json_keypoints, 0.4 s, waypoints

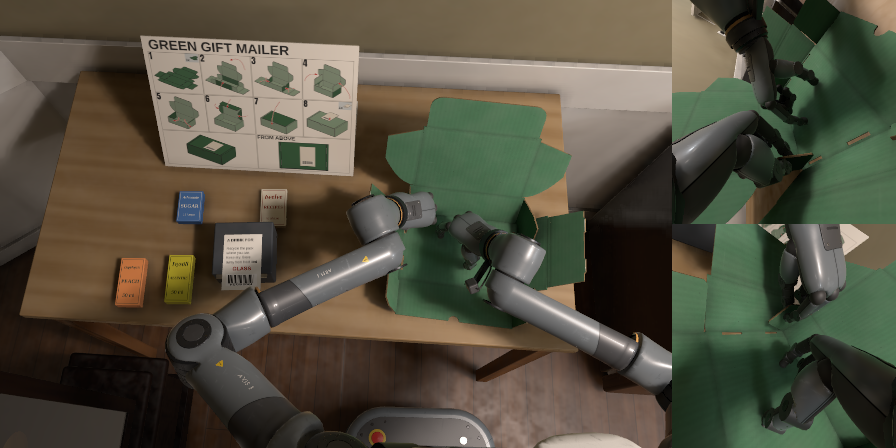R 519 -18 18, 0 1 -100, 84 54 1, 45, tips 18 4 123, 27 87 125, 6 44 75, -13 40 67. L 571 86 67, 40 12 -91, -19 98 4, 0, tips 14 -41 122, 24 -53 124, 6 -45 63, -14 -43 56. Base. Camera 124 204 1213, 35 2 -94, 3 -100 -2
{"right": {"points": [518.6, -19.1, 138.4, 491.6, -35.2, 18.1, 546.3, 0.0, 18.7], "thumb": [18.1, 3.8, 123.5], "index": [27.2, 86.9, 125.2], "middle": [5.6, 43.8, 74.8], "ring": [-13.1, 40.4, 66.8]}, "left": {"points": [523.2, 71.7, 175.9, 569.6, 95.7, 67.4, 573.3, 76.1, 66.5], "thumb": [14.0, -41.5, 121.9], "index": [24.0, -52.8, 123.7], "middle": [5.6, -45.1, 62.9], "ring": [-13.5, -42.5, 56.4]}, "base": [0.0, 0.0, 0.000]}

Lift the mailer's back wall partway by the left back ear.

{"right": {"points": [517.4, -20.9, 120.4, 498.3, -31.8, -0.3, 541.1, -4.8, 1.1], "thumb": [19.1, 17.9, 124.5], "index": [27.2, 90.2, 125.2], "middle": [5.6, 43.8, 75.0], "ring": [-13.1, 40.4, 66.9]}, "left": {"points": [505.6, 74.1, 152.2, 553.0, 97.6, 44.0, 556.8, 78.0, 43.2], "thumb": [22.1, -66.5, 110.0], "index": [22.3, -26.4, 107.3], "middle": [5.6, -44.6, 63.6], "ring": [-13.4, -42.6, 56.4]}}
